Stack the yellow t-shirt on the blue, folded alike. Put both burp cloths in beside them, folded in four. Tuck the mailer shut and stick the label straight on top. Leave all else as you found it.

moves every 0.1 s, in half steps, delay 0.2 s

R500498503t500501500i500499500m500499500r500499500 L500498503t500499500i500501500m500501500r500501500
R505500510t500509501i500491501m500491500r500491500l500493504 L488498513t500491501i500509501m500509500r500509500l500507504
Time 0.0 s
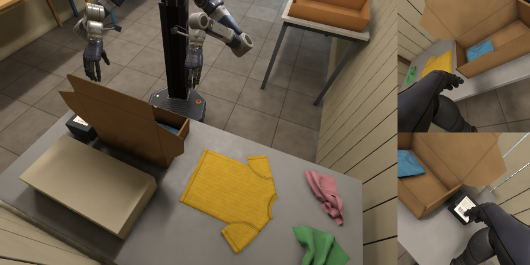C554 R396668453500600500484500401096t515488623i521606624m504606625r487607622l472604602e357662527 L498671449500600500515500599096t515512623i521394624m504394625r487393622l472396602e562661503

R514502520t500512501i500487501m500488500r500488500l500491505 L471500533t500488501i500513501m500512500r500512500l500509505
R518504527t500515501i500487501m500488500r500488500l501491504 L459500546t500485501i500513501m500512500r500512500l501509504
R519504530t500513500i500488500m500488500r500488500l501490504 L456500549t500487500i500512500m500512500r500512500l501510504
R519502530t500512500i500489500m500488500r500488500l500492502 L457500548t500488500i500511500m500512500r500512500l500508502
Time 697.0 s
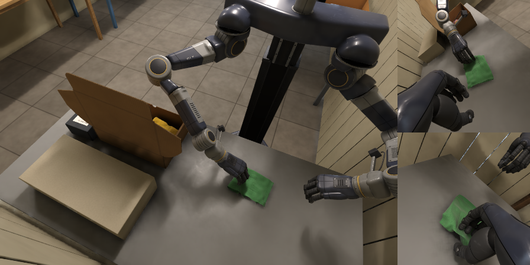C554 R546710345513599494591485461026t515526624i521567626m504567625r487567622l472569609e470627407 L607675313500600500595500470024t515473624i521434626m504433625r487433621l473431610e681649352

R482494511506500514500
R486482509505500510500
R492468506503500508500
R496462504502500507500
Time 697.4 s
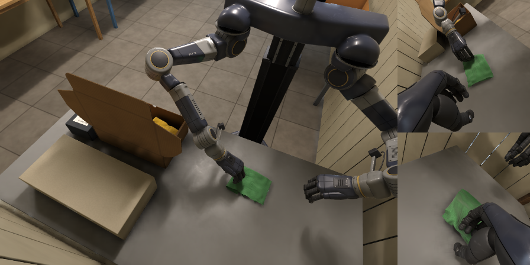C554 R543709347504600498592495460026t515526624i521567626m504567625r487567622l472569609e471617404 L607675313500600500595500470024t515473624i521434626m504433625r487433621l473431610e681649352

R499462501503500505500
R500462494503506503500e509462492
R504462487500512500500e512458492
R503462484500514500500e512460495
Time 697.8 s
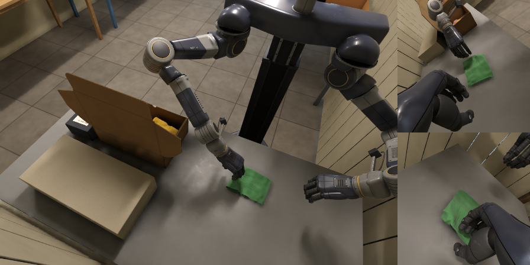C554 R542699346500600500591500458026t515526624i521567626m504567625r487567622l472569609e473607403 L606675313500600500595500470024t515473624i521434626m504433625r487433621l473431610e681649352

R503462484500514500500e512466495
R506462484500516500500
R505464486500514500500
R502478491500508500500
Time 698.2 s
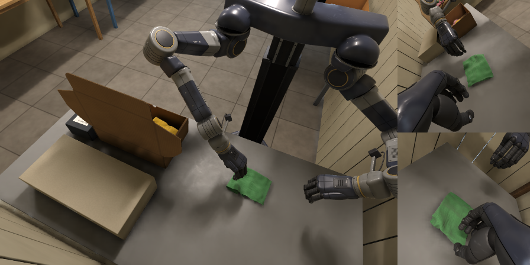C554 R542692343500600500586501450026t515526624i521567626m504567625r487567622l472569609e476598402 L607675313500600500595500470024t515473624i521434626m504433625r487433621l473431610e681649352

hold
hold
hold
Re495512503
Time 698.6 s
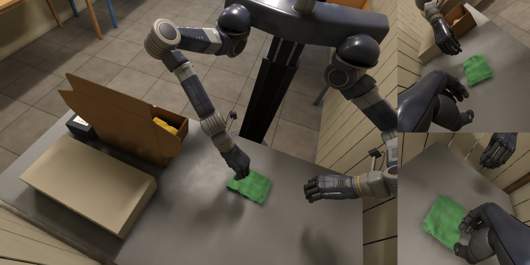C554 R543688341500600501584501445026t515526624i521567626m504567625r487567622l472569609e477595402 L607675313500600500595500470024t515473624i521434626m504433625r487433621l473431610e681649352

Re484532509
Re475546516
Re474558517
Re476562518
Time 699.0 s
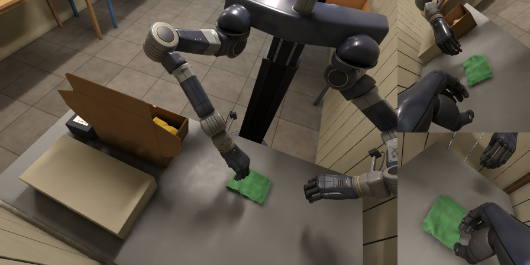C554 R543689341500600501584501445026t515526624i521567626m504567625r487567622l472569609e474601404 L607675313500600500595501470024t515473624i521434626m504433625r487433621l473431610e681649352

Re480572517
Re484576518 Le500498500
Re488578519
Re494584519
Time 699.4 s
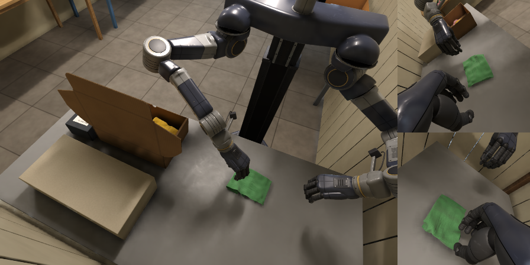C554 R543688341500600501584500445026t515526624i521567626m504567625r487567622l472569609e469616408 L607675313500600500595500470024t515473624i521434626m504433625r487433621l473431610e681649352

Re502586515
Re508584515
Re515584513
R500498503499500501500e522584512
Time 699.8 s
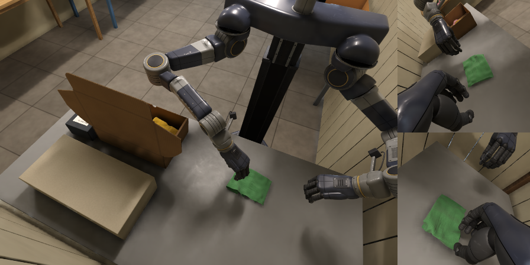C554 R543689341500600501584500445026t515526624i521567626m504567625r487567622l472569609e469635412 L606675313500600500595500470024t515473624i521434626m504433625r487433621l473431610e681649352

Re529582510
Re537580506
R496496507500502500500t500494500i500507500m500506500r500507500l500507500e535568509 L493500505t500506500i500494500m500494500r501494500l500494500
R480482520500510500500t500493500m500507500r500508500l500508500e510534525 L473506516t500511500i500489500m500489500r501489500l500489500
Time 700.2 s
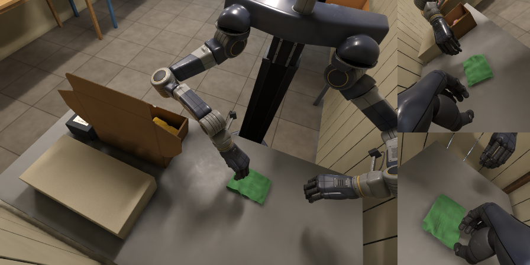C554 R543688341500600500583500445026t515526624i521567626m504567625r487567622l472569609e476653414 L606675313500600500595500470024t515473624i521434626m504433625r487433621l473431610e681649352

R465468533500518500500i500506500 L456512525499502499500
R460462539500520500500 L449512530499504499500t500505500r500495500
R458462541500520500500 L449512530500504500500
R460464539500522500500 L451514528500504500500e479504484
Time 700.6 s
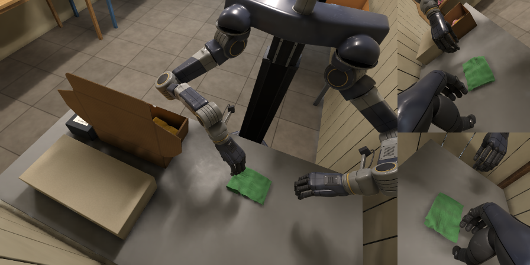C554 R536683347500600500577500436039t515520624i521574626m504574625r487575622l472577609e475658422 L598677317500600500595500468045t515483624i521423626m504423625r488423621l473421610e678651350

R461464538500522500500 L451514528
R461464538500520500500 L451512528500504500500
R461466538500520500500 L451514528500504500500
R461470540500520500500e490490547 L451520528
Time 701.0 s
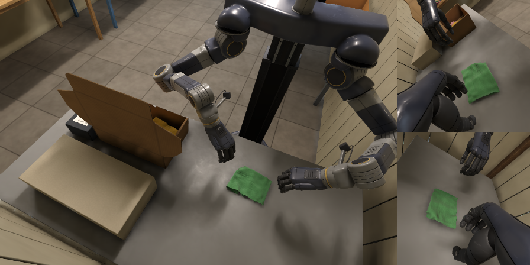C554 R526674356500600500563500423040t515520624i521574626m504574625r487575622l472577609e472657433 L586681323501600500594499465046t515484624i521423626m504423625r488423621l473420610e673652347

R460476542500518500500e493490550 L449522530500502500500
R460478542500518500500 L449522530499504501500
R460478542500520500500 L449524530e471508487
R460478542501520501500 L451524528500502500500
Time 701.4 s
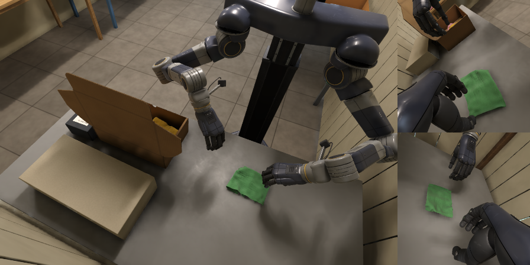C554 R518669364500600499553499415040t515520624i521574626m504574625r487575622l472577609e471656444 L576685329501600500593499463046t515484624i521423626m504423625r488423621l473420610e667655344

R461476540501520501500 L451524528500504500500
R461476540500520500500 L451524528
R460478542500520500500 L449524530
R461478543500518500500 L449524530499502501500
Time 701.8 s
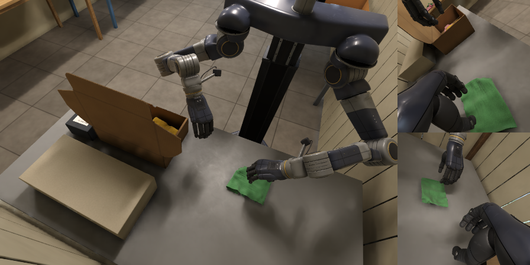C554 R509664373500600499539499408040t515520624i521574626m504574625r487575622l472577609e472656455 L564691334501600500592499462046t515484624i521423626m504423625r488423621l473420610e659657341

R465478539501518499500e506490541 L455524527e465506491
R472486528503516500500 L470524519500502500500
R477492522501512501500 L484526512
R483492519500512500500 L488528508
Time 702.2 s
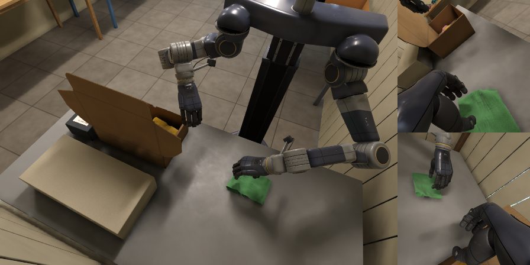C554 R500660381500600500525500403040t515520624i521574626m504574625r487575622l472577609e474654465 L554697340501600500592499460046t515484624i521423626m504423625r488423621l473420610e651658340

R484492521500512500500 L488528508
R483494522500512500500 L488526511
R484494518500510500500 L489526509
R491494510500508500500 L495522506
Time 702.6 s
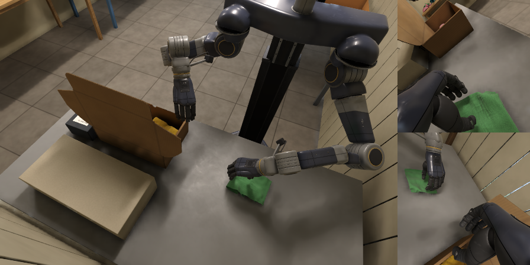C554 R496658386500600499516499401040t515520624i521574626m504574625r487575622l472577609e476655470 L551704342501600500592499460046t515484624i521423626m504423625r488423621l473420610e649661341

R497496506 L500516503
R499498504501502501500 L503516500
R499498504501502501500 L503516500
R499498504500504500500 L503516500
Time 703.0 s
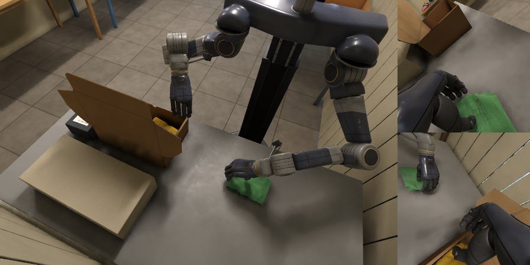C554 R494658387500600500512500401040t515520624i521574626m504574625r487575622l472577609e477655471 L550708342501600500592499460046t515484624i521423626m504423625r488423621l473420610e648663342

L501514501
hold
R501498501
hold
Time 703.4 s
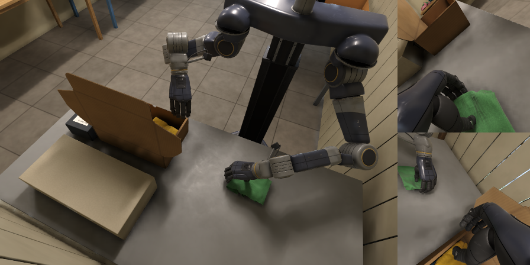C554 R494658387500600500511500401040t515520624i521574626m504574625r487575622l472577609e477655471 L550710342501600500592499460046t515484624i521423626m504423625r488423621l473420610e648665343

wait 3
R504498501 L503500500
L504500498
R504498501
hold
hold
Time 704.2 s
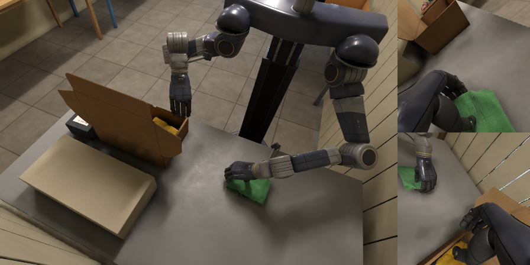C554 R494658387500600500511500401040t515520624i521574626m504574625r487575622l472577609e477655471 L550710342501600500592499460046t515484624i521423626m504423625r488423621l473420610e648665343

hold
L501502501
L501506501
hold
hold
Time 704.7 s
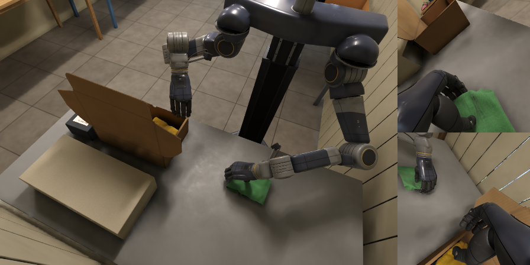C554 R494658387500600500511500401040t515520624i521574626m504574625r487575622l472577609e477655471 L550711342501600500592499460046t515484624i521423626m504423625r488423621l473420610e648665343

L501500501
L501502501
hold
L504502501
hold
L501502501
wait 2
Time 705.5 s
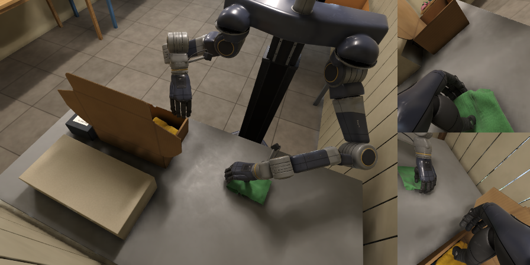C554 R494658387500600500511500401040t515520624i521574626m504574625r487575622l472577609e477655471 L550712342501600499592499460046t515484624i521423626m504423625r488423621l473420610e648665344

Lt500498501i500503500m500502500r500501500
Lt500495500i500506500m500505500r500505500l500503500
Li500506500m500505500
Lt500494500i500506500m500505500r500505500
L501504501i500506500m500505500r500504500l500503500
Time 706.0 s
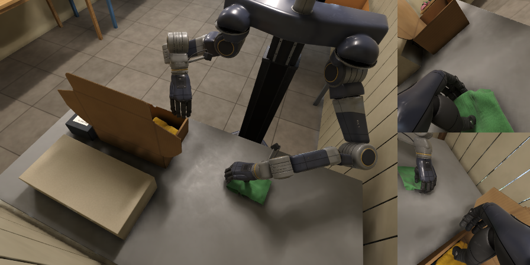C554 R494658387500600500511500401040t515520624i521574626m504574625r487575622l472577609e477655471 L551712342501600499592499460040t515482625i521427626m504426625r488426621l473422610e648665343

Lt500495500i500506500m500505500r500504500l500503500
Lt500494500i500506500m500505500r500504500l500503500
L501502501t500494500i500506500m500505500r500504500l500504500
Lt500494500i500506500m500506500r500504500
